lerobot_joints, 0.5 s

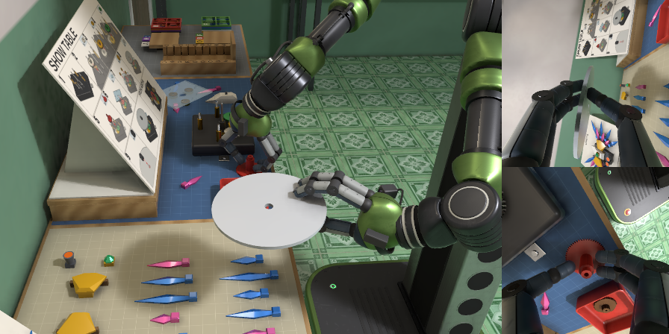R joints -43 9 58 -44 -62 -87, 434 12 11, 0 0 -100, -86 50 0, 26, tips 0 -22 129, 12 21 130, -12 21 130. L joints 66 -13 77 61 -80 -115, 384 336 177, 88 -45 17, 15 -8 -98, 0, tips 0 9 144, 12 -7 146, -12 -6 146. Torso joints 825. Base. Camera 528 928 625, -9 -83 -56, -100 9 2
{"right_j1.pos": -42.5, "right_j2.pos": 8.8, "right_j3.pos": 58.4, "right_j4.pos": -44.1, "right_j5.pos": -61.6, "right_j6.pos": -87.4, "right_grip.pos": 20, "right_thumb_x.pos": 0.0, "right_thumb_y.pos": -21.6, "right_thumb_z.pos": 129.3, "right_index_x.pos": 11.5, "right_index_y.pos": 21.2, "right_index_z.pos": 130.5, "right_middle_x.pos": -11.5, "right_middle_y.pos": 21.3, "right_middle_z.pos": 130.5, "left_j1.pos": 66.5, "left_j2.pos": -13.2, "left_j3.pos": 76.9, "left_j4.pos": 61.3, "left_j5.pos": -80.3, "left_j6.pos": -114.7, "left_grip.pos": 0, "left_thumb_x.pos": 0.0, "left_thumb_y.pos": 8.7, "left_thumb_z.pos": 143.8, "left_index_x.pos": 11.5, "left_index_y.pos": -7.2, "left_index_z.pos": 145.5, "left_middle_x.pos": -11.5, "left_middle_y.pos": -6.4, "left_middle_z.pos": 145.6, "t1.pos": 825.4, "forward.pos": 0.0, "left.pos": 0.0, "turn_left.pos": 0.0}

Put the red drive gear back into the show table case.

{"right_j1.pos": -42.5, "right_j2.pos": 8.7, "right_j3.pos": 58.5, "right_j4.pos": -44.1, "right_j5.pos": -61.6, "right_j6.pos": -87.4, "right_grip.pos": 6, "right_thumb_x.pos": 0.0, "right_thumb_y.pos": -11.7, "right_thumb_z.pos": 129.3, "right_index_x.pos": 11.5, "right_index_y.pos": 11.6, "right_index_z.pos": 130.5, "right_middle_x.pos": -11.5, "right_middle_y.pos": 11.6, "right_middle_z.pos": 130.5, "left_j1.pos": 66.5, "left_j2.pos": -13.2, "left_j3.pos": 76.9, "left_j4.pos": 61.4, "left_j5.pos": -80.2, "left_j6.pos": -114.8, "left_grip.pos": 0, "left_thumb_x.pos": 0.0, "left_thumb_y.pos": -16.4, "left_thumb_z.pos": 129.7, "left_index_x.pos": 11.5, "left_index_y.pos": 19.5, "left_index_z.pos": 129.0, "left_middle_x.pos": -11.5, "left_middle_y.pos": 17.0, "left_middle_z.pos": 132.1, "t1.pos": 825.4, "forward.pos": 0.2, "left.pos": -0.2, "turn_left.pos": 0.0}
